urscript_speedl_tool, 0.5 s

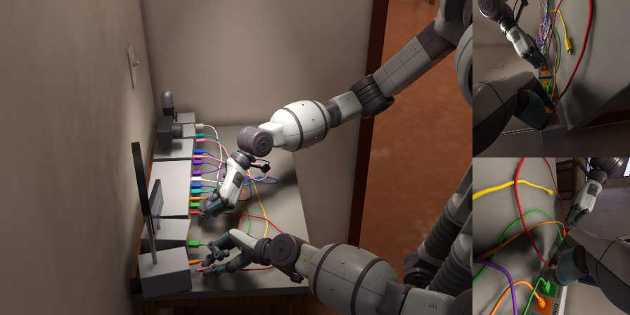R -135 1041 1236, -79 61 0, 4 5 -100, 0, tips 23 46 153, 25 68 155, 9 54 88. L -108 1038 1011, -84 53 -14, 23 11 -97, 0, tips 20 -43 154, 24 -70 155, 9 -55 85. Base. Camera 1084, -2 57 82, 100 4 0

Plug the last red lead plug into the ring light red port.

speedl(in_tool([0.000, 0.000, 0.000, 0.00, 0.00, 0.00]), a=5) # right
rq_move(255) # right
set_thumb([0.000, 0.000, 0.000]) # right
set_index([0.000, 0.000, 0.000]) # right
set_middle([0.000, 0.000, 0.000]) # right
speedl(in_tool([0.001, -0.001, 0.004, 0.00, 0.00, 0.00]), a=5) # left
rq_move(255) # left
set_thumb([0.000, 0.000, 0.000]) # left
set_index([0.000, 0.000, 0.000]) # left
set_middle([0.000, 0.000, 0.000]) # left
set_base([0.000, 0.000, 0.000])
